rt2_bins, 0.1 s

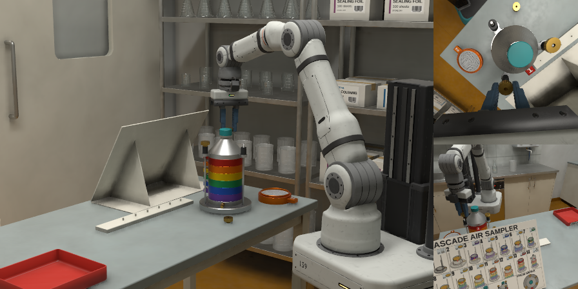R 57 -584 243, 1 0 -100, 97 -26 1, 26. Base. Camera 1144 1181 621, -50 -84 -20, -86 51 0

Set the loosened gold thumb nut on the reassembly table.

0 131 142 141 128 128 103 218 128 128 128
